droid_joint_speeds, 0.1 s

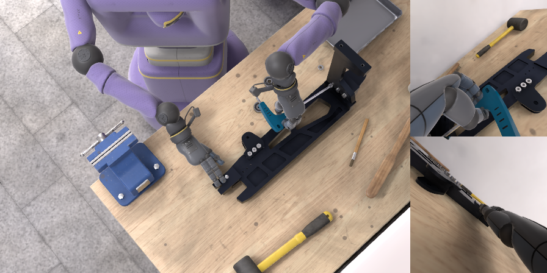R joints 92 -8 -93 55 -142 33 -126, 671 168 -12, 33 25 -91, 73 54 41, 26, tips 51 88 63, 26 130 85, 7 130 85. L joints 109 62 -80 100 73 -98 78, 561 386 117, -9 -20 -97, -72 -66 21, 11, tips 17 -25 105, 26 -52 106, 7 -52 106. Torso joints 242. Camera 1175 323 1672, -33 -9 -94, -4 100 -8

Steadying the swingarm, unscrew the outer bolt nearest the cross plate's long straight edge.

[0.00, 0.00, 0.00, 0.00, 0.00, 0.00, 0.00, 0.87, 0.000, 0.000, 0.000, 0.000, 0.000, 0.000, 0.000, 0.000, 0.000, -0.03, -0.04, -0.04, 0.05, -0.06, -0.03, -0.02, 1.00, 0.000, 0.000, 0.000, 0.000, 0.000, 0.000, 0.000, 0.000, 0.000, 0.000]
